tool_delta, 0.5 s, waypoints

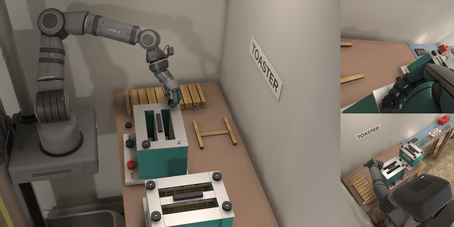R 7 840 1037, 0 100 0, 57 0 -82, 18, tips 13 24 104, 19 55 106, 3 54 105. Base. Camera 1009, 0 65 76, 100 0 0

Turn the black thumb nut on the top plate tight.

R500501500500501611485t503516495i499486496m500494498 B500500500
